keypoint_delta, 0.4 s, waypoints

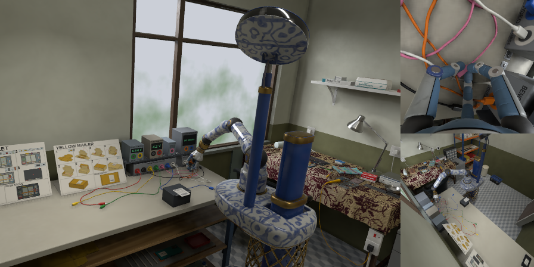R -4 801 1989, -41 91 0, -44 -19 88, 7, tips 0 -14 146, 7 4 143, -10 8 146. Base. Camera 818, 2 26 97, 100 -9 0

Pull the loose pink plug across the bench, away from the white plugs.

R493498500498500506504502494t500504499i500500501m504495497 B500500500
